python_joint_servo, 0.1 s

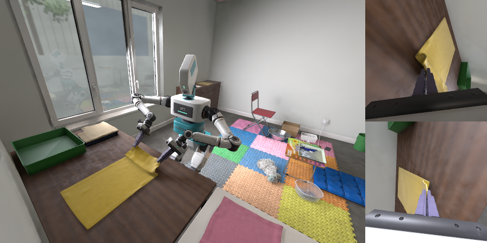R joints 102 42 -111 124 -142 66 4, 554 -124 826, 75 11 -65, -65 -4 -76, 3. L joints 60 55 -62 120 -129 57 121, 558 140 827, 66 -39 -65, 53 -38 76, 5. Torso joints 209. Base. Camera 1106 737 1478, -72 -55 -41, -62 79 3
right.servo_j([1.781, 0.729, -1.944, 2.156, -2.481, 1.149, 0.067])
right.gripper.move(0.003)
left.servo_j([1.049, 0.962, -1.086, 2.090, -2.254, 0.997, 2.112])
left.gripper.move(0.005)
torso.move(0.209)
base.move(0.000, 0.000, 0.000)

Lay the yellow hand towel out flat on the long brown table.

right.servo_j([1.757, 0.735, -1.953, 2.196, -2.512, 1.176, 0.097])
right.gripper.move(0.001)
left.servo_j([1.019, 0.977, -1.091, 2.132, -2.285, 1.007, 2.143])
